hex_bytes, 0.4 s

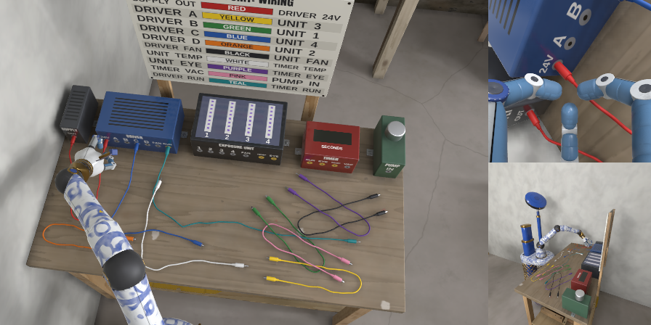R -446 1405 681, 7 70 71, -8 71 -70, 19, tips 0 -18 132, 15 9 132, -15 9 132. Base. Camera 1478, 0 91 42, 100 0 0

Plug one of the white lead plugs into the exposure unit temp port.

7FF7F76CE800800800DCB8008008008008008008008008007FC7FF802
